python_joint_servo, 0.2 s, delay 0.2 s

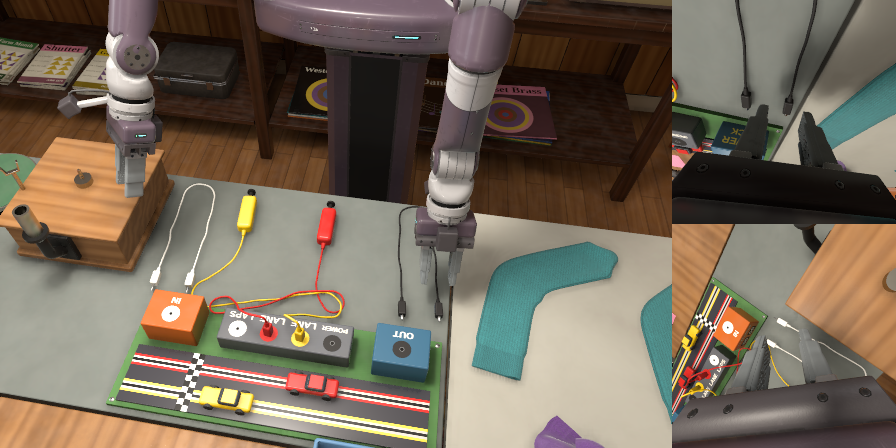R joints 23 13 58 84 -149 -1 -6, 457 -358 209, 37 -15 -92, -72 -67 -18, 37. L joints -4 57 24 99 8 -21 0, 468 174 69, 35 3 -93, -8 100 0, 38. Torso joints 832. Base. Camera 1037 83 891, -62 -10 -78, -15 99 0
right.servo_j([0.409, 0.231, 1.016, 1.470, -2.601, -0.016, -0.098])
right.gripper.move(0.037)
left.servo_j([-0.065, 1.001, 0.423, 1.726, 0.141, -0.373, 0.009])
left.gripper.move(0.038)
torso.move(0.832)
base.move(0.000, 0.000, 0.000)

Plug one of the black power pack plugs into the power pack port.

right.servo_j([0.407, 0.236, 1.009, 1.474, -2.601, -0.014, -0.097])
left.servo_j([-0.057, 1.018, 0.421, 1.708, 0.135, -0.370, 0.007])
